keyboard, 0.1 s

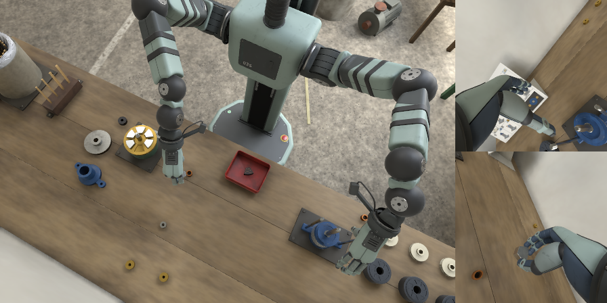R -120 851 275, -2 100 -2, 0 -2 -100, 20, tips 13 21 104, 21 57 106, 5 50 105, -8 35 47. L 316 749 58, 1 100 0, 47 -1 88, 81, tips 13 10 103, 18 -89 104, 3 -89 105, -11 -90 102. Base. Camera 994, 3 92 38, 100 -3 0

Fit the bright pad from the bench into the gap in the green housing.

R> a15 w11 q8 j1 x15
